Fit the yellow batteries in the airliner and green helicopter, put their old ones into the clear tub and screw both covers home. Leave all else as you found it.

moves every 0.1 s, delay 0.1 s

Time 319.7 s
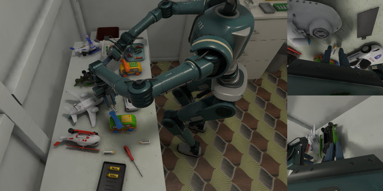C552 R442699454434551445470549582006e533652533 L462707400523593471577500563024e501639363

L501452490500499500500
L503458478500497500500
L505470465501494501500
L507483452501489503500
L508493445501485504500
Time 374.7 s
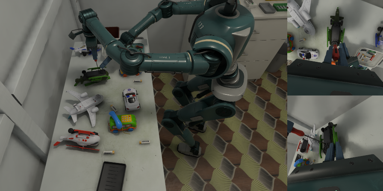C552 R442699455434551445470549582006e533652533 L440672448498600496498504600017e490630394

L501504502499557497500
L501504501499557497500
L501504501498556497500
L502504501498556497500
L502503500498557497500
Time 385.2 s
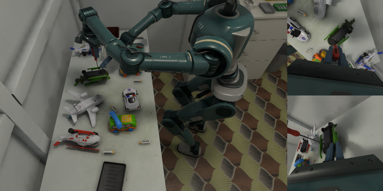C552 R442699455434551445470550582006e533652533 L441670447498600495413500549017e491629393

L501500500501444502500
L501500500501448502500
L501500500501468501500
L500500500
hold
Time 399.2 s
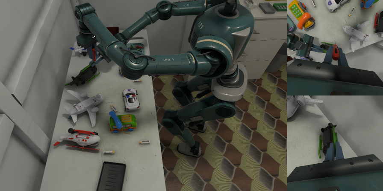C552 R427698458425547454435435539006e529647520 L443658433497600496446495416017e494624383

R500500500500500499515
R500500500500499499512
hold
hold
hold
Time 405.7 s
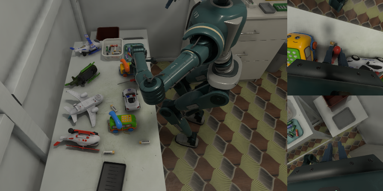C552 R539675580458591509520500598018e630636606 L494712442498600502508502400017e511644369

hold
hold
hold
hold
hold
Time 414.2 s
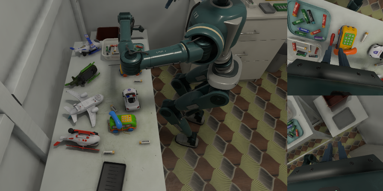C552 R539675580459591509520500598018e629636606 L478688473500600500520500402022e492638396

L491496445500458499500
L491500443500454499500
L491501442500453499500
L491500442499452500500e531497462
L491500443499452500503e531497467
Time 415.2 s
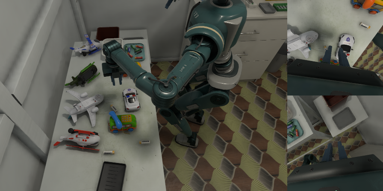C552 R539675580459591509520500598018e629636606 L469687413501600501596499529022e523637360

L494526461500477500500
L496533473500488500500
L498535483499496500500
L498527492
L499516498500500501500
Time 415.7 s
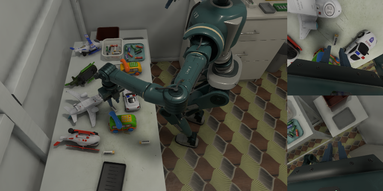C552 R539675580459591509520500598018e629636606 L467703394501600500577499563027e530638356

hold
L501501500
L500500500
hold
L499501501
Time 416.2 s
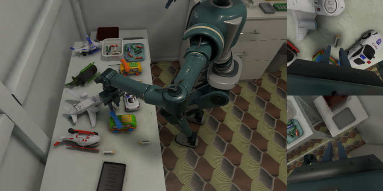C552 R539675580459591509520500598018e629636606 L466706393500600500577500563027e531638356

L497505504
L495510507
L494515508
L494517508499500500500
L496515505
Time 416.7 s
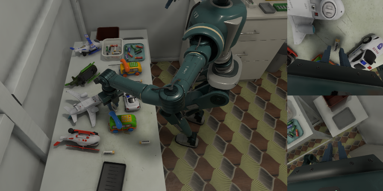C552 R539675580459591509520500598018e629636606 L464710396500600500577500563027e527639357

L499511502
L500506500
L500502500
hold
L500500500500500500494
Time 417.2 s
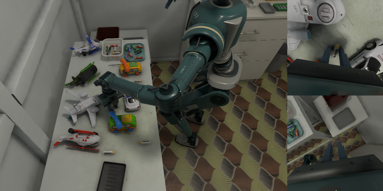C552 R539675580459591509520500598018e629636606 L463715397500600500577500563027e525640359

hold
L500500500500500500494
hold
L500500500500500500495
hold
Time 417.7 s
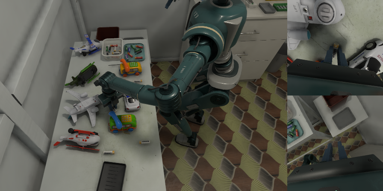C552 R539675580459591509520500598018e629636606 L463715397500600500577500563014e525640359

L500500500500500500495
hold
hold
L500494500
L500486500
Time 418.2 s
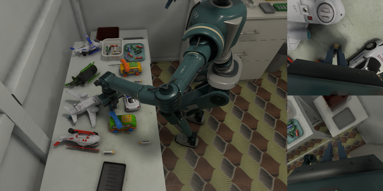C552 R539675580459591509520500598018e629636606 L463715397500600499577500563013e525640359

L500473500
L500462501501500500500
L500456506
L499455514
L497464529500497499500
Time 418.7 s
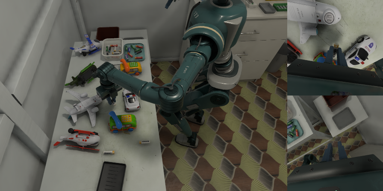C552 R539675580459591509520500598018e629636606 L463696399500600500577500563013e526638358

Re500501500 L495476542500493499500e474497516
L494488552500489500500e469496522
L494495557500486500500
L494500559500485500500
L493501559500485500500
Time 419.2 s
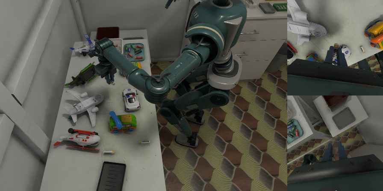C552 R539675580459591509520500598018e629636606 L461687422500600500566500575013e512637368

L494500559501486500500
Re500501500 L494500560501485500500e471497542
L494500560500485500500
L493500559500485501500
L493500559501485501500
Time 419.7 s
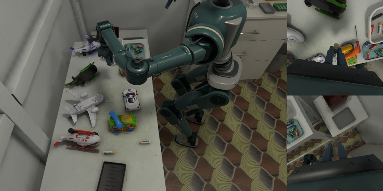C552 R539675580459591509520500598018e629636606 L457687455501600500543500590013e495637390

L494500559501485500500
L494500559500485500500
L494500559500486501500
L493500559500486501500
L493501558501486501500
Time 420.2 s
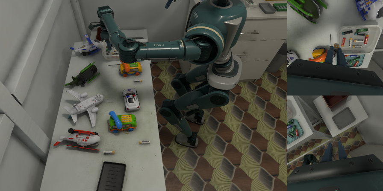C552 R539675580459591509520500598018e629636606 L452687491500600500512500599013e486636428

L494506555501487501500
L494513550500490501500
L495520538500494501500
L496524524500497501500
L497521512
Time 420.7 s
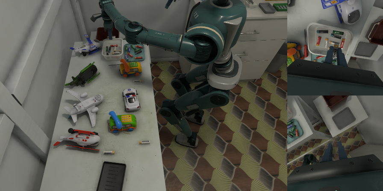C552 R539675580459591509520500598018e629636606 L450693518500600499493501600013e492640457

L499514504
L499506500501500500500
hold
hold
hold
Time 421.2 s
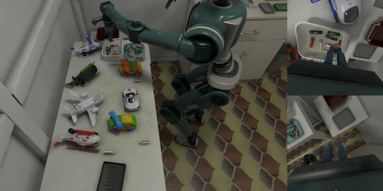C552 R539675580459591509520500598018e629636606 L449698520500600500493500600013e493641458

L500503500
L500507499
L501512499
L501516500
L501518500
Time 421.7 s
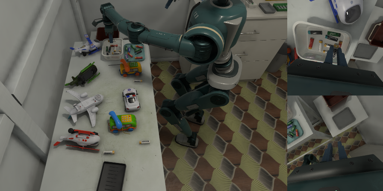C552 R539675580459591509520500598018e629636606 L449702519500600500493500600013e493644458

L501518500499500500500
L500515500
L500509500
L500504500
hold
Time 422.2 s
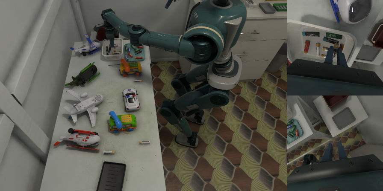C552 R539675580459591509520500598018e629636606 L450710519500600499493501600013e494647460

hold
hold
L500501500
L500502500
L500504500
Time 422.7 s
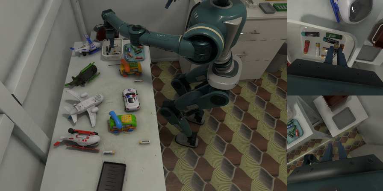C552 R539675580459591509520500598018e629636606 L450710520500600499493501600013e494647460

L500504500501500500500
L500504500
L500500500500500500500
hold
hold
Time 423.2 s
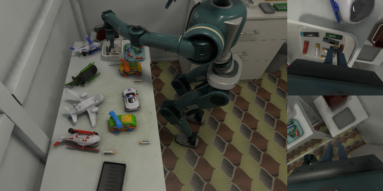C552 R539675580459591509520500598018e629636606 L450711520500600500493500600013e494648459

hold
hold
hold
L500500500500500500515
L500500500500500500508
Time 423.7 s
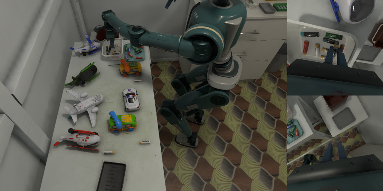C552 R539675580459591509520500598018e629636606 L450711520500600500493500600013e494648460

hold
hold
hold
hold
L499498500
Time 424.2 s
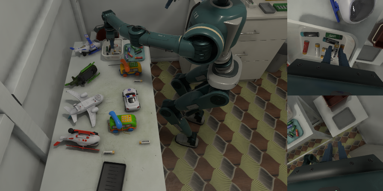C552 R539675580459591509520500598018e629636606 L450711520500600500493500600021e494648459

L499493500
L500484500
L501475499
L501464496
L501458489
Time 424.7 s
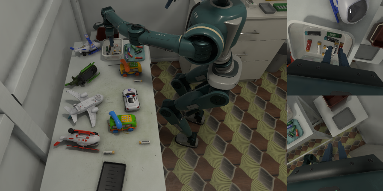C552 R539675580459591509520500598018e629636606 L450702519500600500493500600021e492642457

L502462476
L503472462
L505485450
L506495443
L506499440
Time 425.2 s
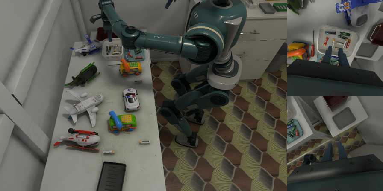C552 R539675580459591509520500598018e629636606 L452687500499600500493500600021e486636429

L506500440500500499500
L506501439
L506502439
L506502439
L506501439
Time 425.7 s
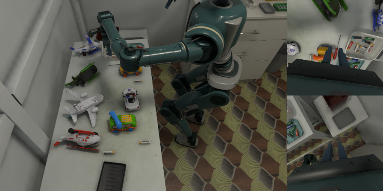C552 R539675580459591509520500598018e629636606 L455687466499600500493499600021e492637397

L506501440
L506501440
L506500440
L506500439
L506500440
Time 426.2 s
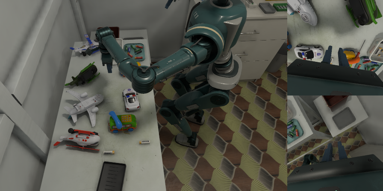C552 R539675580459591509520500598018e629636606 L458687436500600500493500600021e504638376

L505500440
L505500440
L506501440499500500504
L506501440
L505500440
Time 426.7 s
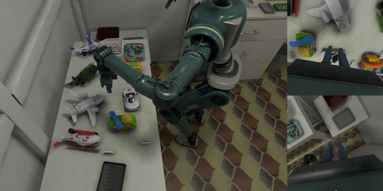C552 R539675580459591509520500598018e629636606 L463687399500600500493500600025e527638357

L505499440
L506500440
L506500439e522500491
L506500439e518501493
L506502441500500500505e513501495
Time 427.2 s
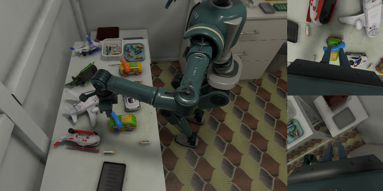C552 R539675580459591509520500598018e629637606 L466687366500600501493499600025e541637352

L505505444e509500496
L505516451499500500500e505500498
L504526460499499500497e502500500
L502534472e499501499
L501535484e497502501
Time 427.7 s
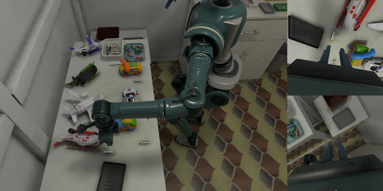C552 R539675580459591509520500598018e629636606 L469695339500600501492499600027e543637351

L500526493
L500515498
L500506500
hold
hold
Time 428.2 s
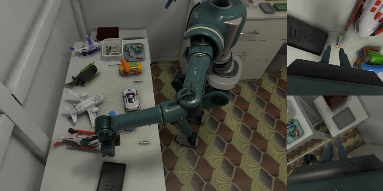C552 R539675580459591509520500598018e629637606 L469706336500600501492499600027e542638351

L496505502
L492511504499501500500
L491516504
L492518503
L495515502
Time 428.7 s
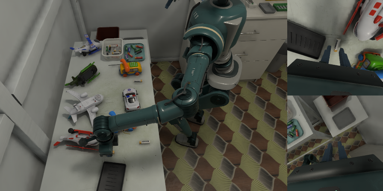C552 R539675580459591509520500598018e629637606 L466711337500600500493500600027e537638353

L498510501
L500506500
L500503500
hold
hold
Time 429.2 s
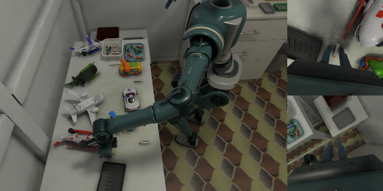C552 R539675580459591509520500598018e629637606 L465715338500600500493500600027e536639354

L500500500500500500494
hold
L500500500500500500494
L500500500500500500494
L500500500500500500494
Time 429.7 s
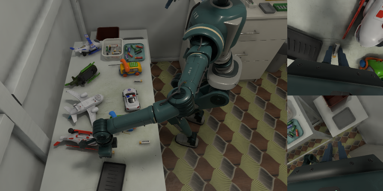C552 R539675580459591509520500598018e629637606 L465715338500600500493500600015e536639354

L500500500500500500495
L500500500500500500495
hold
L500500500500500500496
L500500500500500500504
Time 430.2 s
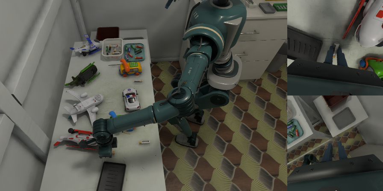C552 R539675580459591509520500598018e629637606 L465715338500600500493500600013e536639354

hold
hold
hold
hold
L500493500
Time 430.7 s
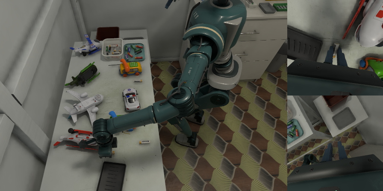C552 R539675580459591509520500598018e629637606 L465715338500600500493500600013e536639354

L500484500
L500471499
L500460501
L499453508
L498454518500499500500
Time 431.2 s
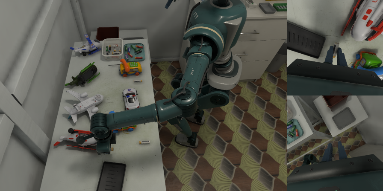C552 R539675580459591509520500598018e629637606 L465703338500600500493500600013e538638352

L497466534
L496479548501500500500
L495490557
L495498562
L495501563
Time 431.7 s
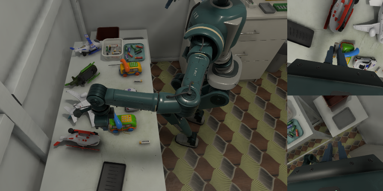C552 R539675580459591509520500598018e629637606 L463687362499600500493500600013e537637353

L495501563
L495500563
L495500563
Re500499500 L495500563e470499517
L495500562e468497521
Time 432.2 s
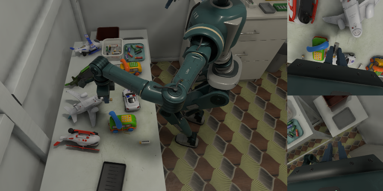C552 R539675580459591509520500598018e629637606 L460687393499600499493500600013e527638358

L495499562e466498526
L495501562e467500528
L495500562e466500532
L495500562e467498537
L495500562
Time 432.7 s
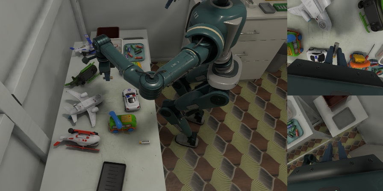C552 R539675580459591509520500598018e629636606 L457687431499600499493501600013e504637377

L495500563
L495500563
L495500562
L495500562501500500500
L495500562
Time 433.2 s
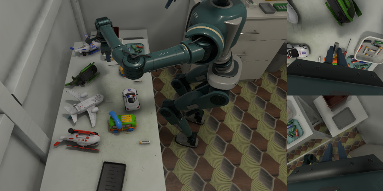C552 R539675580459591509520500598018e629636606 L453687466500600499493501600013e489637404

L495500562
L495501561
L495505559
L495511554
L496519542
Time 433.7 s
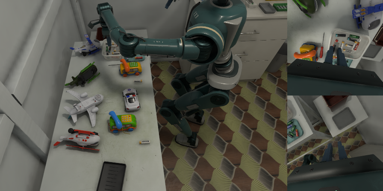C552 R539675580459591509520500598018e629636606 L451688500500600500492500600013e487638437

L497524528
L497521514
L498515504
L499507500
hold
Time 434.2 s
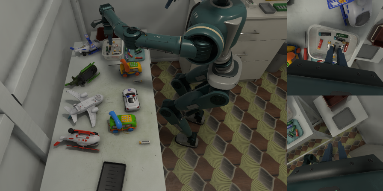C552 R539675580459591509520500598018e629636606 L450698511500600500493500600013e489642447

hold
hold
L500503500
L500506500
L500512500
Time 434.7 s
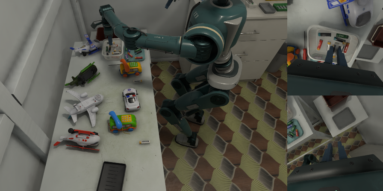C552 R539675580459591509520500598018e629636606 L449699511500600500493500600013e489643447

L500516500499500500500
L500518500
L500518501
L500514500
L500509500
